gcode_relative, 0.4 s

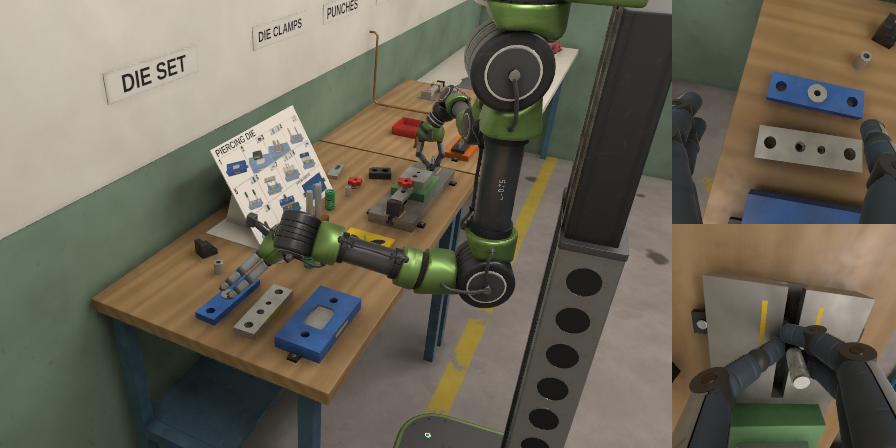R 341 -697 53, -10 3 -99, -98 -14 10, 0, tips 0 -6 144, 12 6 145, -12 9 146. L 540 232 155, 67 0 -74, 0 -100 0, 126, tips 0 75 145, 12 -74 147, -12 -74 147. Base. Camera 17 1126 869, 29 -81 -50, -93 -36 3

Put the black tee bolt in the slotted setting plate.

T1 G91 G1 X4.4 Y42.5 Z-0.4
